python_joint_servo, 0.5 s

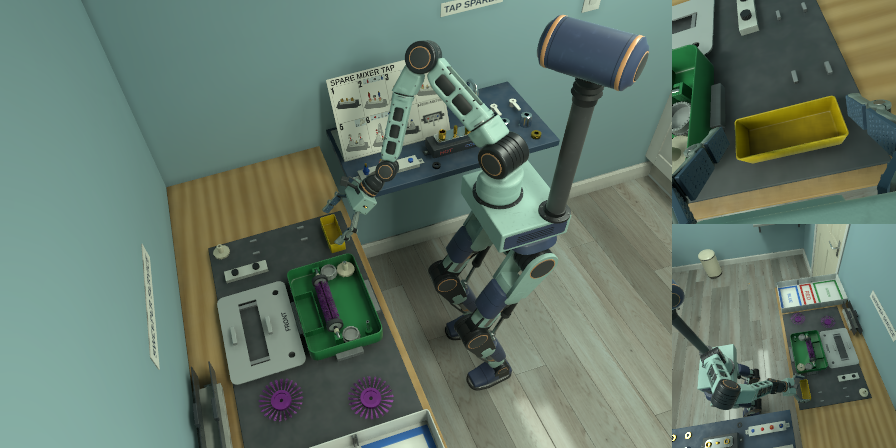R joints 66 51 39 132 -8 -31 139, 527 -172 68, 73 -1 -68, 0 -100 1, 138. Torso joints 381. Base. Camera 726 1076 1490, -11 -66 -74, -95 28 -10
arm.servo_j([1.158, 0.888, 0.677, 2.302, -0.139, -0.535, 2.432])
arm.gripper.move(0.138)
torso.move(0.381)
base.move(0.000, 0.000, 0.000)

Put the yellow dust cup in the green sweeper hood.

arm.servo_j([1.147, 0.924, 0.661, 2.294, -0.146, -0.559, 2.418])
